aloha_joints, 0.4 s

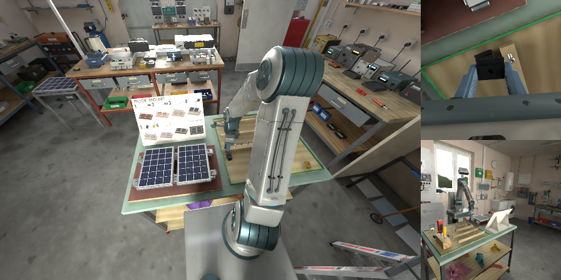R joints 20 26 17 122 -13 34 -67, 471 -45 113, -1 0 -100, 96 -29 -1, 39. Torso joints 610. Base. Camera 0 137 738, 64 -11 -76, -17 -99 0
[0.353, 0.447, 0.289, 2.135, -0.229, 0.597, -1.177, 0.36, 0.610, 0.000, 0.000, 0.000]

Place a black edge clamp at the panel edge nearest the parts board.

[0.192, 0.458, 0.372, 2.080, -0.264, 0.654, -1.149, 0.00, 0.610, 0.000, 0.000, 0.000]
